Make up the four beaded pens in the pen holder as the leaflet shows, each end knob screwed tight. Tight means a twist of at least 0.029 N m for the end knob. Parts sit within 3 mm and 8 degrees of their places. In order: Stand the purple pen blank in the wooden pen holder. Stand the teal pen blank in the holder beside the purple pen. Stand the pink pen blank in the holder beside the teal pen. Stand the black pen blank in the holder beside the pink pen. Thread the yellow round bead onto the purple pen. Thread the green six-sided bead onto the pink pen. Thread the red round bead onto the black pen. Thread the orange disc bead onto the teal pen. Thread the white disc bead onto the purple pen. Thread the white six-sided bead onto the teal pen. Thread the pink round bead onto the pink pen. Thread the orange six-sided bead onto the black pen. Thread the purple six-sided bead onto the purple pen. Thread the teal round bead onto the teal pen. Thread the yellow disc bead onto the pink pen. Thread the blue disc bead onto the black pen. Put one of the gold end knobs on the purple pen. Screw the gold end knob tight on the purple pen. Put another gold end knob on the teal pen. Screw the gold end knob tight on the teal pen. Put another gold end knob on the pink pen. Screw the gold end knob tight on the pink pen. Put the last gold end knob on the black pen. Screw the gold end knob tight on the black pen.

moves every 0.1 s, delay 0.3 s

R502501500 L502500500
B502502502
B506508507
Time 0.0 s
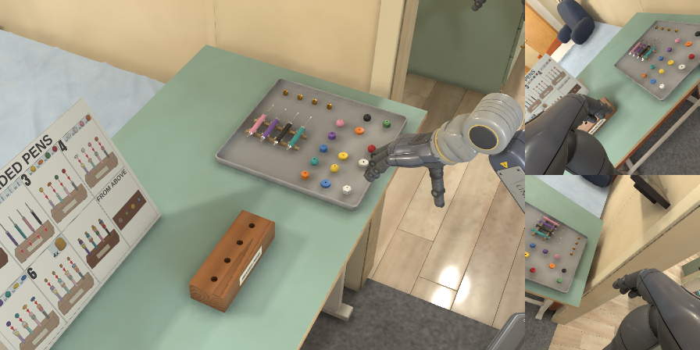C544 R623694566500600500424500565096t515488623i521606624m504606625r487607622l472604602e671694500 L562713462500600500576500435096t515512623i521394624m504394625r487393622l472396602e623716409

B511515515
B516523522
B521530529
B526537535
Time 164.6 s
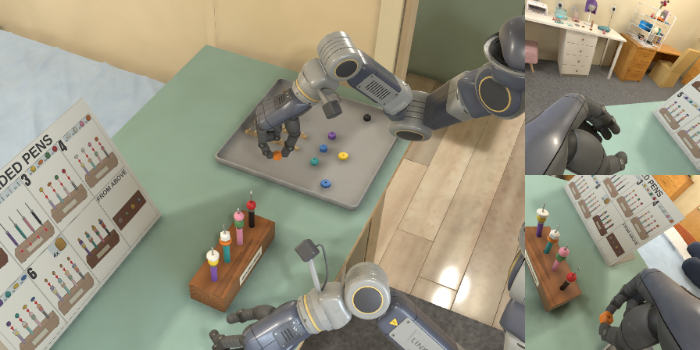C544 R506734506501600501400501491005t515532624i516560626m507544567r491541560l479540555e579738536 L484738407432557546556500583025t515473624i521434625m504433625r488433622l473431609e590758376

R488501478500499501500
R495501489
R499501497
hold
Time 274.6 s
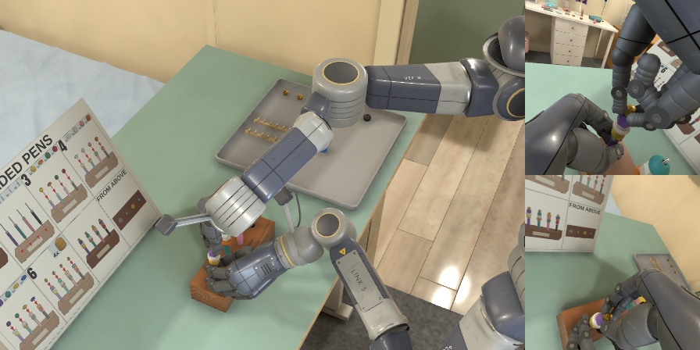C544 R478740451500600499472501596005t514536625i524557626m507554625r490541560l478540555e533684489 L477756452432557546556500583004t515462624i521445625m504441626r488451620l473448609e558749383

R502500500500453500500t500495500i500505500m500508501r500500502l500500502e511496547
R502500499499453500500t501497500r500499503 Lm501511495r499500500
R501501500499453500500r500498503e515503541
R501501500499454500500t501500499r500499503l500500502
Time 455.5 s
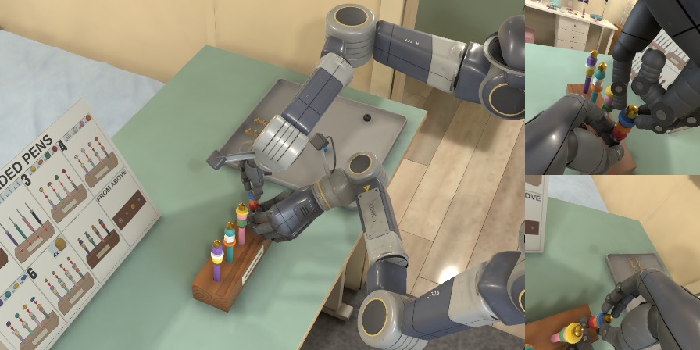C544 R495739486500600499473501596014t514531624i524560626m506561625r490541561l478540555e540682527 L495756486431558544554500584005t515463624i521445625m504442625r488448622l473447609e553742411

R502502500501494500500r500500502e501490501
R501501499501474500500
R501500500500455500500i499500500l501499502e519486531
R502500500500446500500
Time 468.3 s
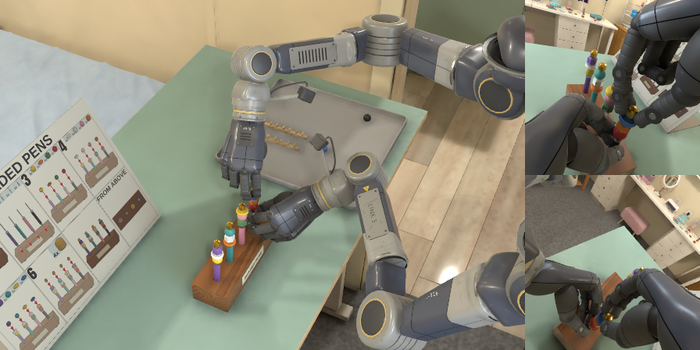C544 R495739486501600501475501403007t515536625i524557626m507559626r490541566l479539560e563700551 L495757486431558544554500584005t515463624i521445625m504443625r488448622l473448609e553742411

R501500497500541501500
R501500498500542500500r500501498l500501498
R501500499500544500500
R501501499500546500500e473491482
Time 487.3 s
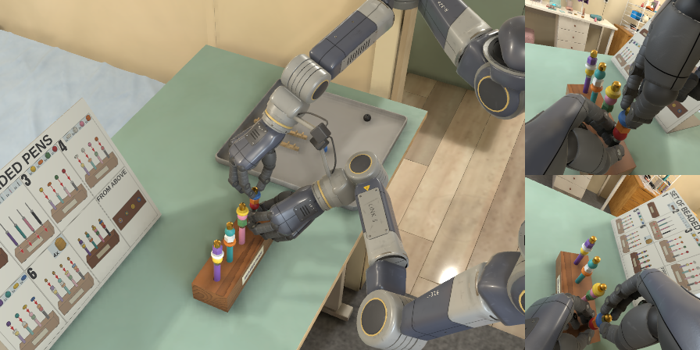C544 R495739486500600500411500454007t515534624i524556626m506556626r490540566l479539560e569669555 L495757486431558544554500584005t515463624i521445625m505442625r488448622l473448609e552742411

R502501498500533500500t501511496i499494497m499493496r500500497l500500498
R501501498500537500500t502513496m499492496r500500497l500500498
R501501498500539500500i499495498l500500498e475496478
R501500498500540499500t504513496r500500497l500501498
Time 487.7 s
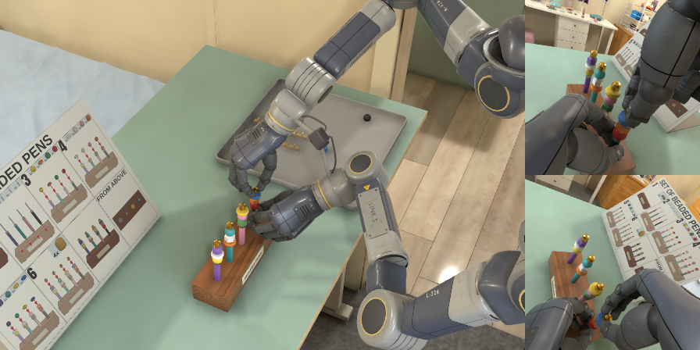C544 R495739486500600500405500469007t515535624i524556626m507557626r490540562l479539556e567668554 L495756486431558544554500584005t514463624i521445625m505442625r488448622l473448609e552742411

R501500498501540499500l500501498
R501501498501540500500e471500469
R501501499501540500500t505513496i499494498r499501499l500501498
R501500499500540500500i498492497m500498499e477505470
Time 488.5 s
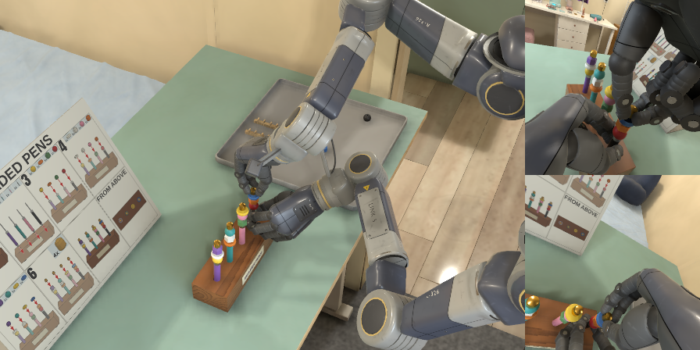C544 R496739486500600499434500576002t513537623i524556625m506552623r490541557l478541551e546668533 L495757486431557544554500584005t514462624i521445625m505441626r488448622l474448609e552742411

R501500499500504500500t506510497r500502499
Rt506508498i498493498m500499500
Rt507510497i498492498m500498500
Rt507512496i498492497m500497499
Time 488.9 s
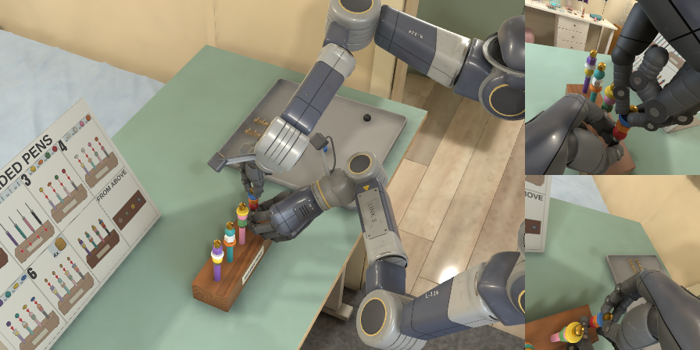C544 R495739486500600500472500596002t513537623i524556625m506553624r490542556l478541551e541671525 L495756486431557544554500584005t514463624i521445625m505441626r488448622l473447609e552742411

R501501499500498500500t506510497i498494498
R501501499500481500500t502504499i499498499m500499499
R501500500500462500500t500499500i500501500m500501500e516488525
R501500500500452500500t499498500i500502500m500503500
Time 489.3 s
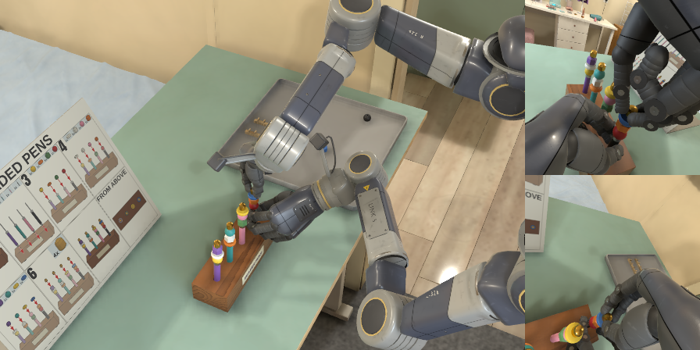C544 R496739486500600500473500596003t513536624i524555626m506553625r490543556l478541551e541671524 L495756486431557544554500584005t514463624i521445625m505441626r488448622l473447609e552742411

R501500500500450500500t500497500i500503500m500505501e528489537
R501500499500449500500t500497500i500504500m500506501
R501500499500451501500t501495500i500506500m500508501r500499502l501498502e534497537
R501500499499468501500r500498506l500498505
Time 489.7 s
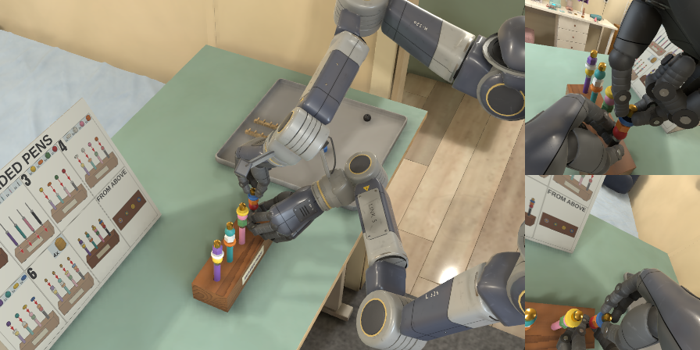C544 R495739486501600500432500573006t513534624i524557626m506553624r490543556l478541551e547668534 L495757486431558544554500584005t515463624i521445625m504442625r488448622l473447609e552742411

R501500499t502498500m500505500r500498504
Rr500497504
R501501497500500500500r500499505l500500502
hold
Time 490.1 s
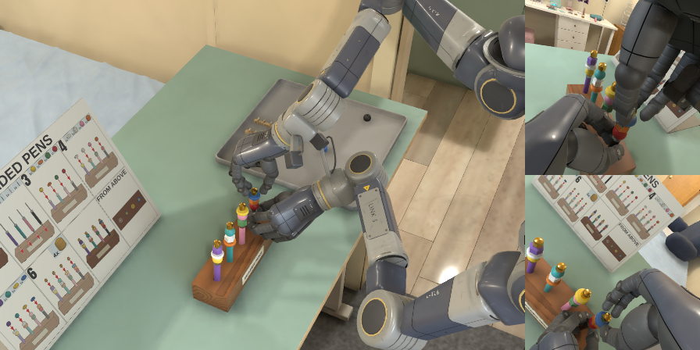C544 R495739486500600501401500517018t514530624i524563626m506562625r490542558l479540553e559666547 L495757486431558544554500584005t515463624i521445625m504442625r488448622l473447609e552742411

Rl501500502
R502500499t500503500i500496500m500497500r500500502l501500503
R502500499499500500500t500504500i500494500m500495500
hold
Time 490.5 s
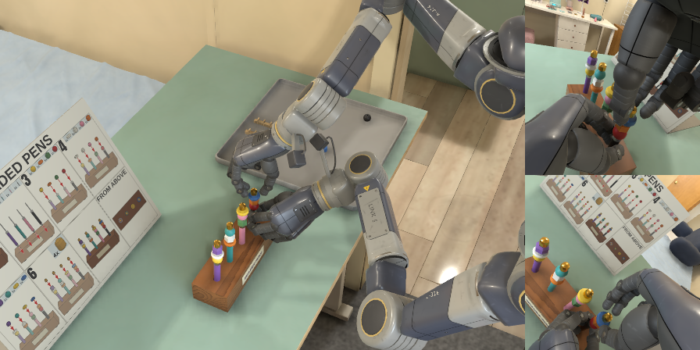C544 R495739485500600501401500516020t515529624i524564626m506564625r490540564l478539557e559666547 L495757486431557544554500584005t515463624i521445625m504442625r488448622l473447609e552742411

Rt500503500i499494499m500495500
Rt500503500i499494500m500495500
Rt500503500i500496500
Rt500501500i500500499m500495500
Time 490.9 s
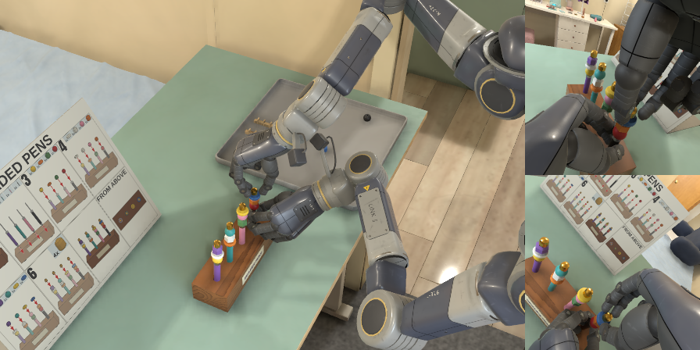C544 R496739486500600500401500516012t515533624i524559626m506560625r490540566l479539559e560667548 L495757486431557544554500584005t515463624i521445625m504442625r488448622l473447609e552742411

Rt500499500i500501499m500495500
Rm500495500
Rt500506499i499495499m500499499r500500499
Rt501511497i499492498m500497497r500500497l500500498
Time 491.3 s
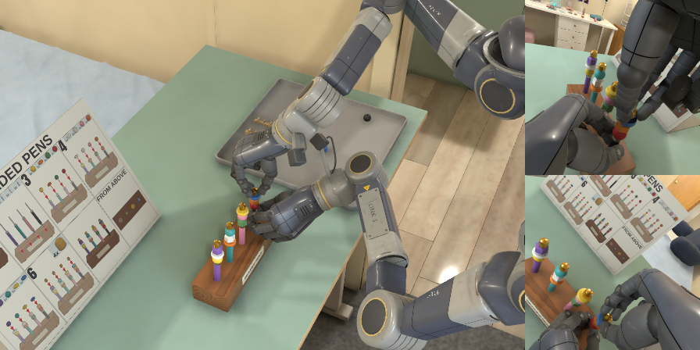C544 R496739486500600500401500516007t515534624i524556626m506556625r490540566l479539559e560667548 L495757486431557544554500584005t515463624i521445625m504442625r488448622l473447609e552742411

Rt501516495i498491497m500495496
R501501498500501500500t501511496m500495497r500500497l501500497
R501501498500514500500t501508497i498494498m500496498r500500497
R501501499500529500500t501508498r500500497l501501498e479498478
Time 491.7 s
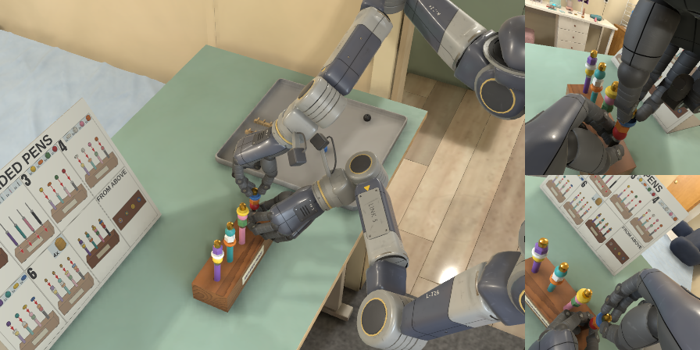C544 R496739486500600500401500516005t515535624i524556625m506554625r490540565l479539559e560667548 L495757486431557544554500584005t515463624i521445625m504442625r488448622l473447609e552742411

R501501498501537500500i499494498r500500497l500500498
R501501498501539500500t503511497i499493498r500500497l500500498
R501501498501539500500t504513496m499495498l500500498e475505468
R501501499501539500500t505513496m499494498r500501497l500501498
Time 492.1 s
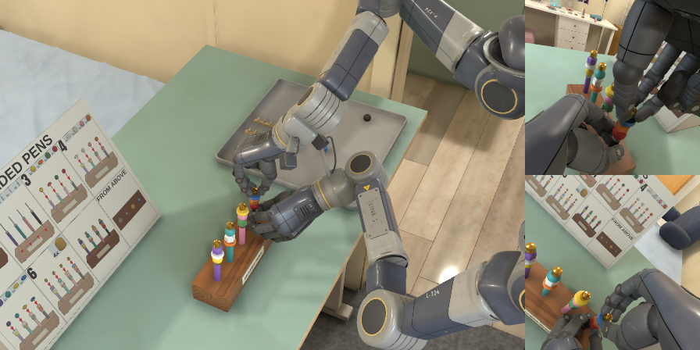C544 R496739486500600499407501536004t514535624i524555625m506554624r490540562l479539556e555667544 L495757486431558544554500584005t515463624i521445625m504442625r488448622l473447609e552742411

R501500499500539500500l500501498e481508471
R501501499500536500500t504514496i498493498l500501498e485504473
R501501499501523500500t504513496m500494497r499501499
R501500499501509500500t504512496l500501499
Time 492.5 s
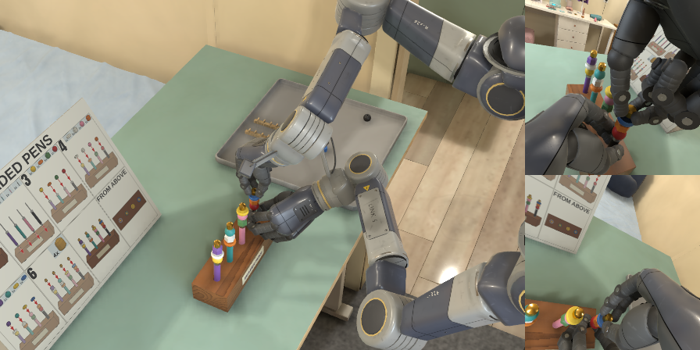C544 R496739485500600500442500581002t512536624i524553625m506554625r491540559l479540553e545669531 L495757486431557544554500584004t515463624i521445625m504441625r488448622l473447609e552742411

Rt505513496i497493497r499501499
R502501500t505508498i498495498m500495498r500502499
Rt504507498i498496498m500496498r500501499 Lt503487496i499507498m500507497
Rt502503499i500498499m500499499r500500501 Lt501495499i500502499m500503499
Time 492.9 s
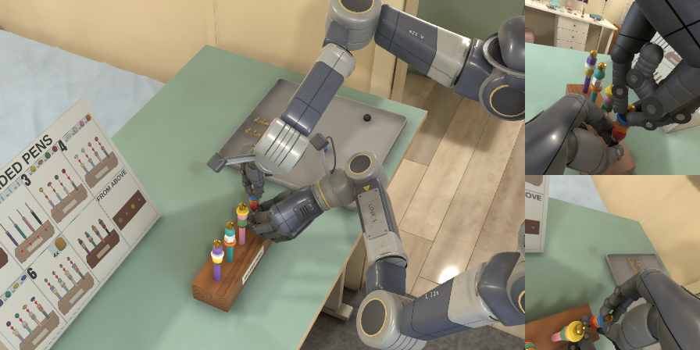C544 R496739485500600500474500596002t511537624i525553626m506554625r490541557l478541551e540670524 L495757486431557544554500584004t514463624i521445625m504441625r488448622l473447609e552742411

Rt500500499i501500500m500501500r500499501 Lt500501500i500499500m500499500r500499500l500499500
Rt500498500i500502500m500502500 Lt500502500i500498500m500498500r500498500l500498500
Rt500497500i500503500m500503500 Lt500503500i500497500m500497500r500496500l500496500
Rt500496500i500504500m500504500 Lt500503500i500496500m500496500r500495500l500495500
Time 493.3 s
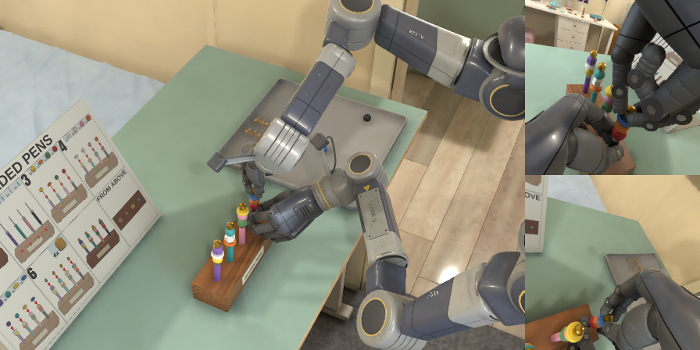C544 R496739485500600500474500596003t511536624i525554625m506555625r490542556l478542551e540670524 L495756486431557544554500584006t514464624i521445625m504441626r488448622l473447609e552742411

Rt502494500i501511499m500509500r500499504l500500502 Lt500507500i500491500m500494500r500487500l500491500
Rt503496500i500511499m500510500l500499503 Lt501506500l500492500
Rt503498501i498507500m501506501l501497504 Ll500491500
Ri498501501m501501501r500500505l501498505 Ll499494500
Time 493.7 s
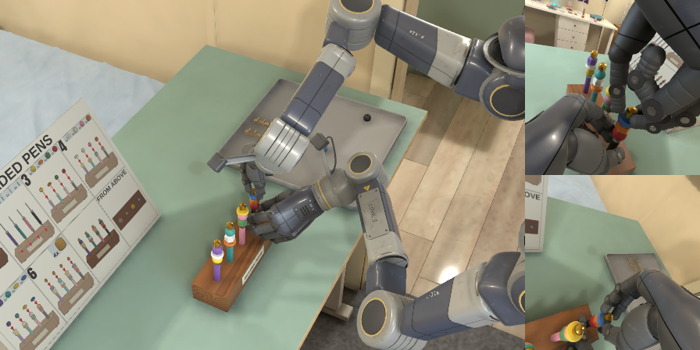C544 R496739485500600500474500596009t511533624i525557626m506557625r490541557l478542551e540670524 L495756486431557544554500584012t514466624i521442625m504438626r488444622l473443609e552742411

R501499499l500500503 L502500499
R501492499t501500500i500498500m500499500r500500504l500500503e501493499 L507496496
R500485499e503483498 L513490491t500503500i500497500m500498500r500497500l500497500
R500485499500497500500e504483499 L521483484t500506500i500494500m500495500r500494500l500494500e509509491
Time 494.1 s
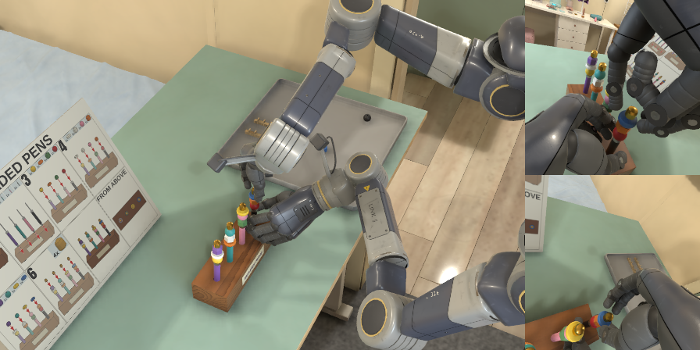C544 R496739485500600500474500596021t514529624i524566626m506565626r490540563l479539556e540670524 L495756486431557544554500584024t515472624i521434625m504433626r488433622l473432609e552742411

R499490499500495500500r500500501l500500501 L526477477r500495500e520516490
R499495500500496500500 L521478468e524519484
R500499500 L511481459
L505484455
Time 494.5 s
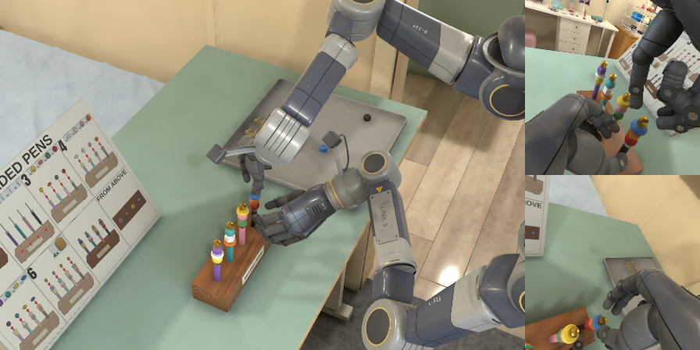C544 R495734485500600500471500596020t515529624i524564625m506565626r490540565l479539558e541665523 L502751481431557544554500584031t515476624i521430625m504430626r488429622l473428609e554744409

L503485456
L502489466
L502492477
L502496488
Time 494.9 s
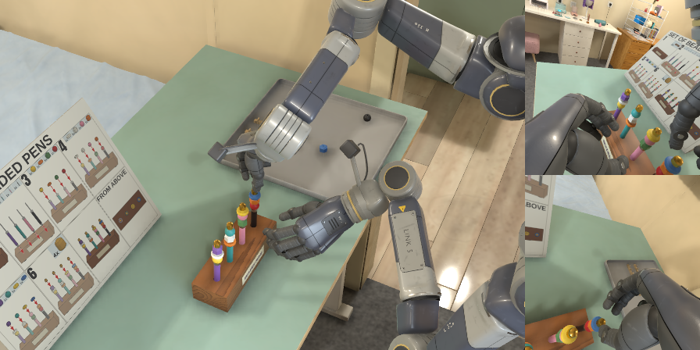C544 R495733485500600500469500595020t515530624i524564625m506565626r490540566l478539559e542664524 L506743466431558544554500584035t515478624i521428625m504429626r488428622l472426609e564752399

hold
hold
hold
R501500499500497500500
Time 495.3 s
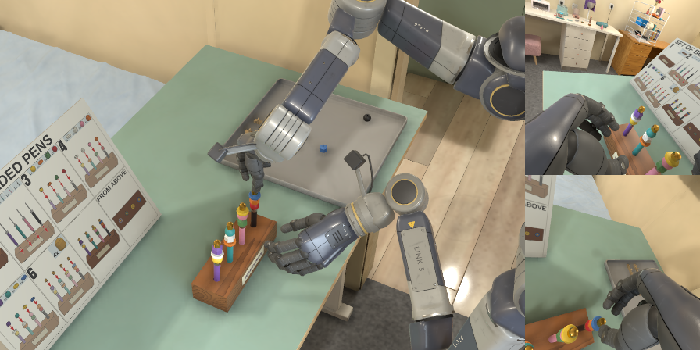C544 R495733485500600500469500595020t515530624i524564625m506565626r490540566l478539559e542664524 L507739455431558544554500584035t515478624i521428625m504429626r488428622l472426609e570755393

R502500499500492500500
R502500500500487500500
R501500501500484500500
R501500501500483500500
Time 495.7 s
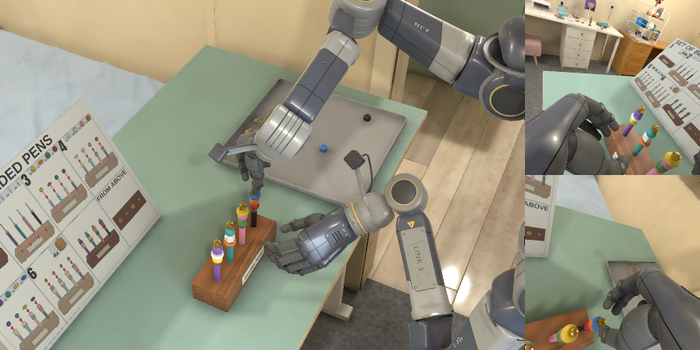C544 R495733485500600500467500594020t515530624i524564625m506565626r490540566l478539559e542664524 L507739455431557544554500584035t515478624i521428625m504429626r488428622l472426609e570755393

R501500500500483500500e509493512
R502500500500482500500
R502500500500482500500
R502501500499482500500 L501501499
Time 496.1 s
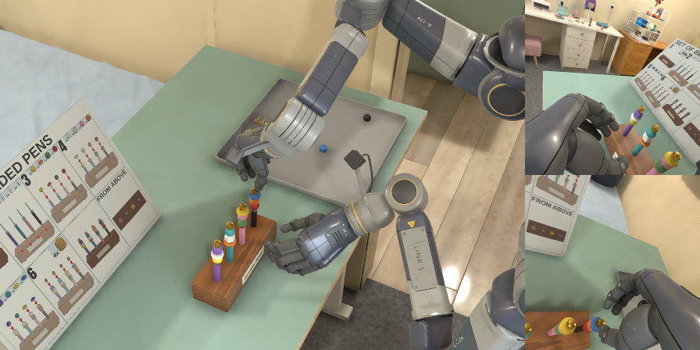C544 R495733486500600500447500585020t515530624i524564625m506565626r490540566l478539559e545663529 L507739455431557544554500584035t515478624i521428625m504429626r488428622l472426609e569755393

R501501500499482500500e512496514
R501501500500482501500
R501500500500482501500
R502500500500482500500
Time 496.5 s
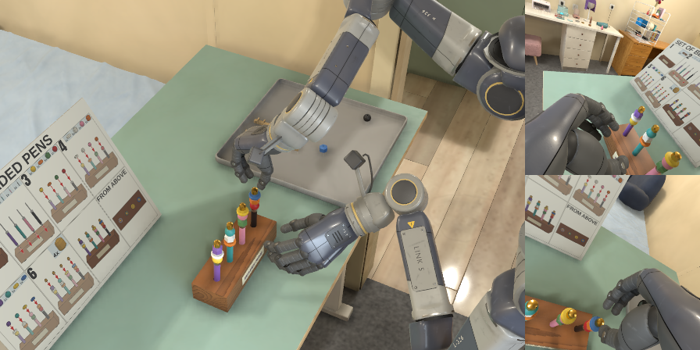C544 R495733486501600500424501565020t515530624i524564625m506565626r490540566l478539559e549662535 L507739455431557544554500584035t515478624i521428625m504429626r488428622l472426609e570755393

R502500500500483500500e512508517
R501500500500483500500e511515518
R501501500500483500500
R501501500500487500500
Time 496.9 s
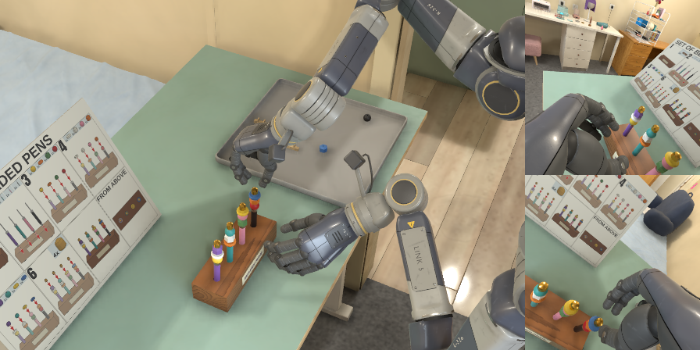C544 R495733486500600500409500542020t515530624i524564625m506565626r490540566l478539559e555661541 L507739455431557544554500584035t515478624i521428625m504429626r488428622l472426609e569755393

R501500500500491500500
hold
hold
hold
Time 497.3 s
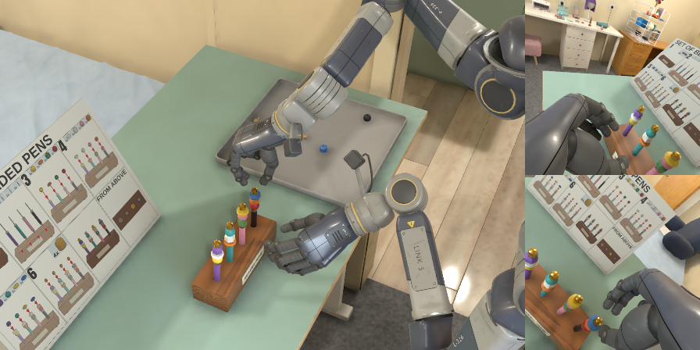C544 R495733486501600501402500521020t515530624i524564625m506565626r490540566l478539559e559666548 L507739455431557544554500584035t515478624i521428625m504429626r488428622l472426609e570755393

R501506498499500501500
R500512497
R500514498
R500513499
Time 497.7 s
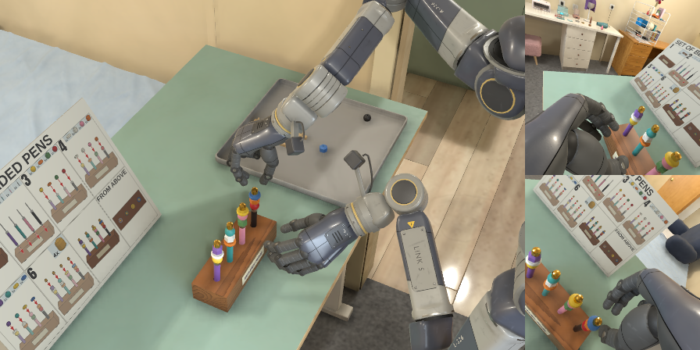C544 R495733486500600500402500518020t515530624i524564625m506565626r490540566l478539559e560666548 L507739455431557544554500584035t515478624i521428625m504429626r488428622l472426609e570755393

R501510499
R501507499e498500498
R499503499
R496501500
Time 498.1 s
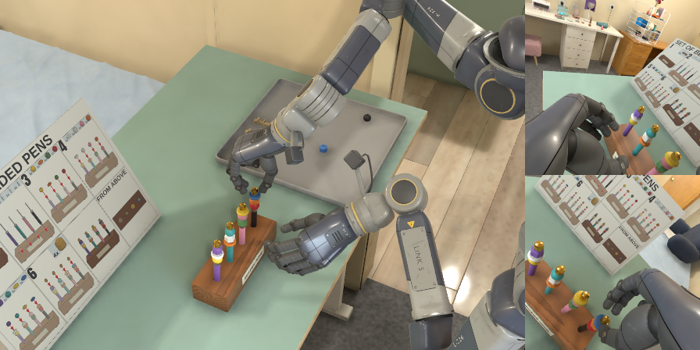C544 R495738486500600499402500518020t515530624i524564625m506565626r490540566l478539559e559669549 L507739455431557544554500584035t515478624i521428625m504429626r488428622l472426609e570755393

R495500499
R496500499
R498500499
hold
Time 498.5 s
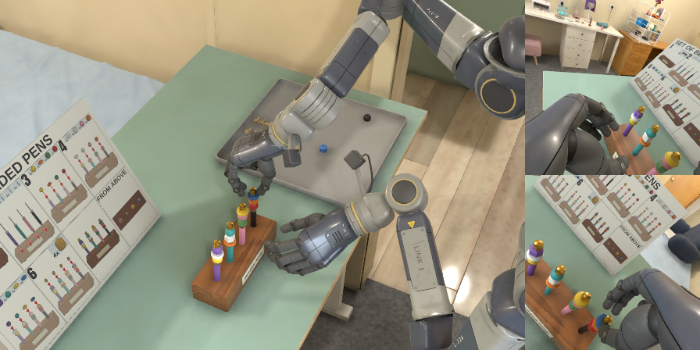C544 R494740486500600500402500518020t515530624i524564625m506565626r490540566l478539559e559670548 L507739455431557544554500584035t515478624i521428625m504429626r488428622l472426609e570755393

R504501499
R507501499
R508500498
R507500498
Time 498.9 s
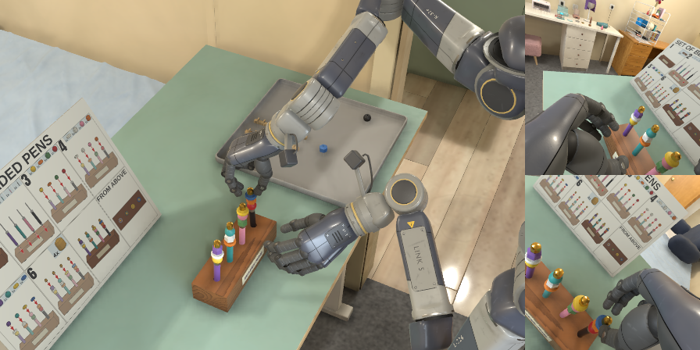C544 R493740486500600499402500518020t515529624i524564625m506565626r490540566l478539559e558670548 L507739455431557544554500584035t515478624i521428625m504429626r488428622l472426609e570755393

R505501499
R504501499
R504500499
R504500500
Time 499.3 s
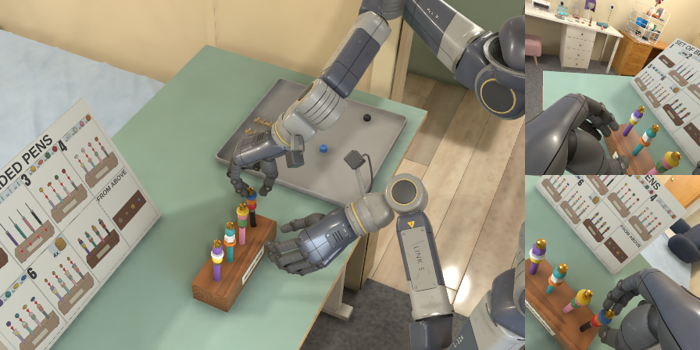C544 R495740485500600499402500518020t515529624i524564625m506565626r490540566l478539559e559670548 L507739455431557544554500584035t515478624i521428625m504429626r488428622l472426609e570755393

hold
hold
hold
R502501499
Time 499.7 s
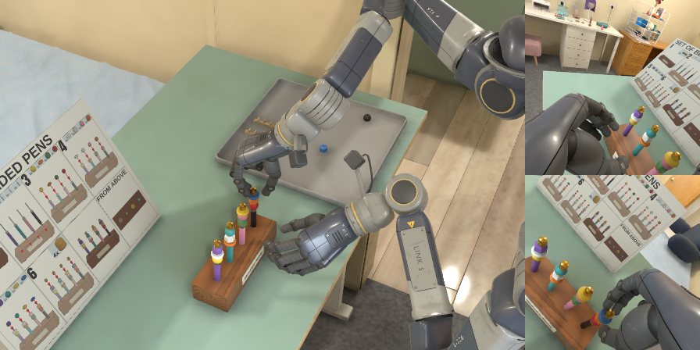C544 R497740486500600499402500518020t515529624i524564625m506565626r490540566l478539559e559670549 L507739455431557544554500584035t515478624i521428625m504429626r488428622l472426609e570755393

hold
R501500499
R500496500
R498492499
R497488496e498490495
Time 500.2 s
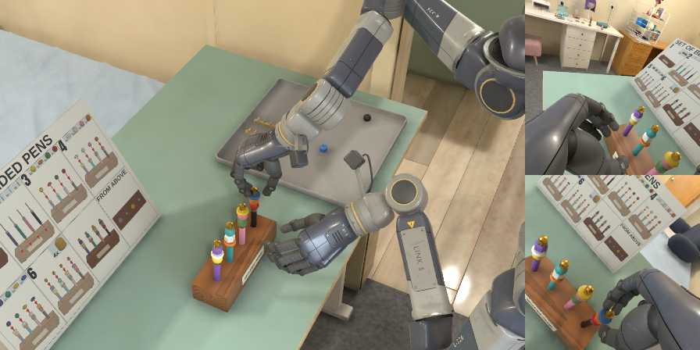C544 R497740486500600499402500518020t515529624i524564625m506565626r490540566l478539559e560670549 L507739455431557544554500584035t515478624i521428625m504429626r488428622l472426609e570755393

R495487489500499500500
R489491477500498500500
R484496466500497500500
R481499461500496500500e473502470
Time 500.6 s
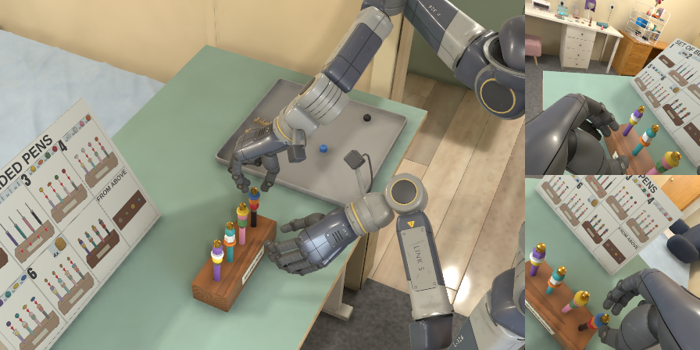C544 R496736485500600500402500518020t515529624i524564625m506565626r490540566l478539559e559668548 L507739455431557544554500584035t515478624i521428625m504429626r488428622l472426609e570755393

R482499462500496500500e476500469
R486499470500497501500
R492499480500498501500
R497500491
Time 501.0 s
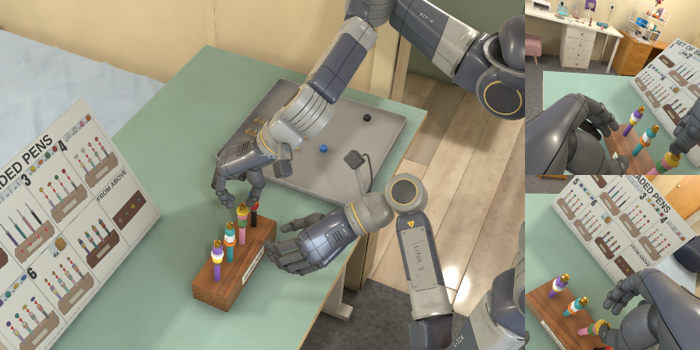C544 R488734471500600499401500513020t515529624i524564625m506565626r490540566l478539559e550668539 L506739455431557544554500584035t515478624i521428625m504429626r488428622l472426609e570755393

hold
hold
hold
hold
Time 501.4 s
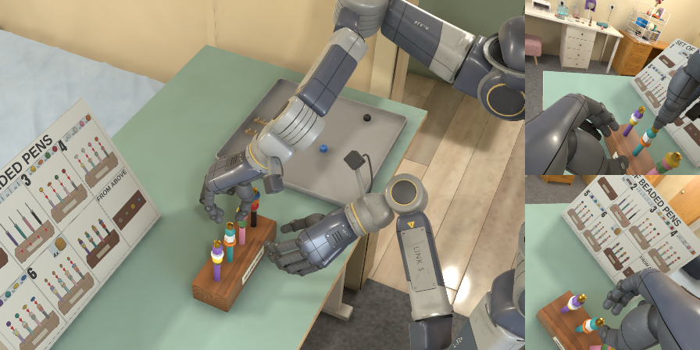C544 R484733463500600500401500511020t515529624i524564625m506565626r490540566l478539559e545669531 L507739455431557544554500584035t515478624i521428625m504429626r488428622l472426609e569755393

R501500499
hold
hold
R501500500
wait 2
R500505500
R499510501501500500500
R499513501
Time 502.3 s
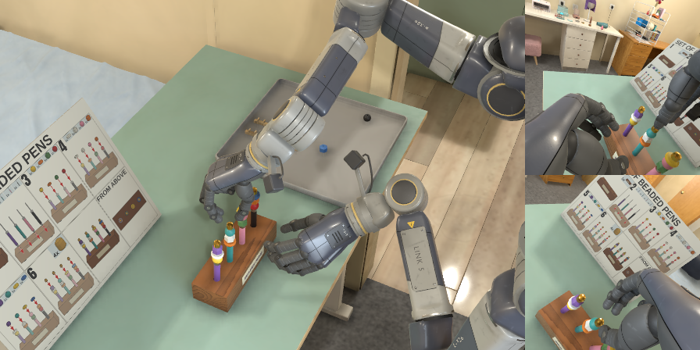C544 R484733464500600499401500511020t515529624i524564625m506565626r490540566l478539559e545669531 L507739455431557544554500584035t515478624i521428625m504429626r488428622l472426609e570755393

R501512500
R502510499
R501507499
R499503499
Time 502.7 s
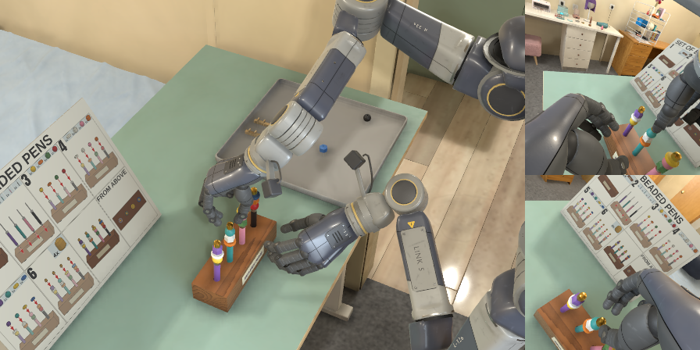C544 R484736464500600500401500511020t515529624i524564625m506565626r490540566l478539559e544671531 L507739455431557544554500584035t515478624i521428625m504429626r488428622l472426609e570755393

R496501499e499498498
R495501499e498498496
R495500500
hold
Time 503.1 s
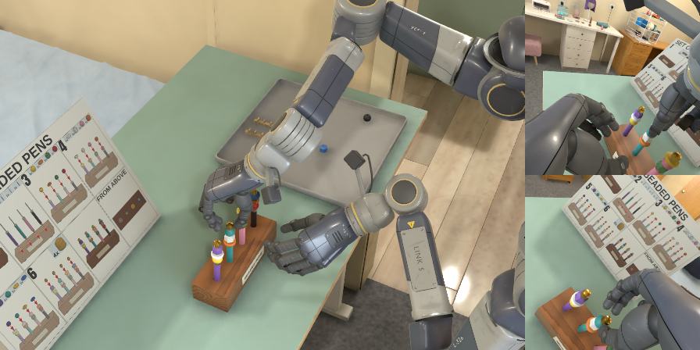C544 R483739464500600500401500511020t515529624i524564625m506565626r490540566l478539559e544673531 L507739455431557544554500584035t515478624i521428625m504429626r488428622l472426609e570755393

hold
R504500499
R506501498
R507501498
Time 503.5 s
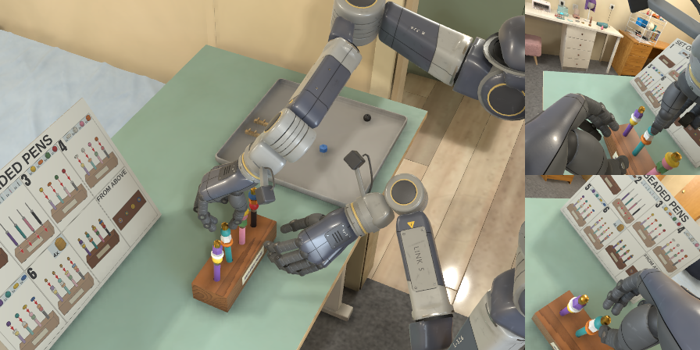C544 R481739464500600500401500511020t515529624i524564625m506565626r490540566l478539559e543672530 L507739455431557544554500584035t515478624i521428625m504429626r488428622l472426609e570755393

R508501499
R506500500
R504500500
R504500500
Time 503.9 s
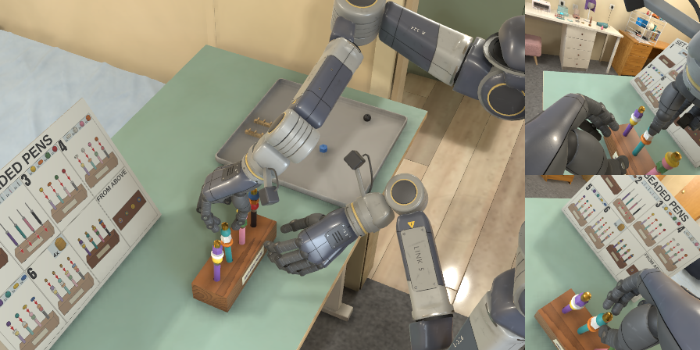C544 R483739464500600500401500511020t515529624i524564625m506565626r490540566l478539559e544672530 L507739455431557544554500584035t515478624i521428625m504429626r488428622l472426609e570755393

hold
R502500500
R502501500
hold
